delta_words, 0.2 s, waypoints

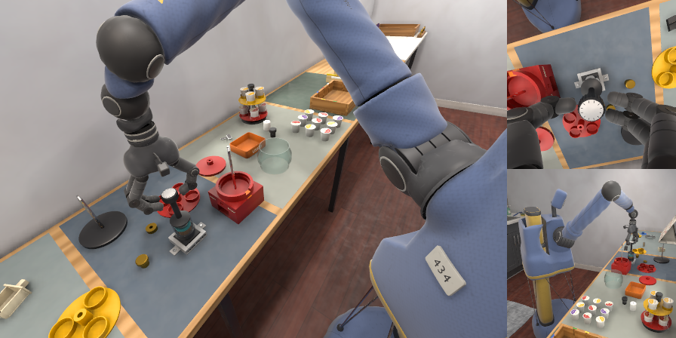R -241 406 401, 0 100 1, -82 0 -57, 46, tips 0 -35 159, 15 33 160, -15 33 160. Base. Camera 579, -5 63 78, 100 8 0

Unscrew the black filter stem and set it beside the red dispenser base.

R right 0 close 7t500504500i500495500m500495500 B500500500
